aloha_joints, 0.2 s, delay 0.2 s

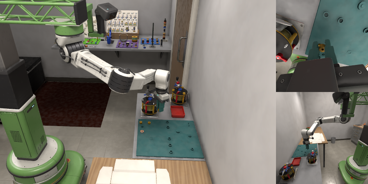R joints 42 85 -110 111 77 -74 38, 819 48 119, 0 0 -100, 56 -83 0, 17. Torso joints 491. Base. Camera 783 -1064 897, -8 86 -51, 100 10 1
[0.731, 1.477, -1.920, 1.944, 1.348, -1.284, 0.670, 0.18, 0.491, 0.000, 0.000, 0.000]

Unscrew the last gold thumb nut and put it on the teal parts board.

[0.723, 1.363, -2.042, 1.824, 1.225, -1.184, 0.628, 0.00, 0.490, 0.000, 0.000, 0.000]
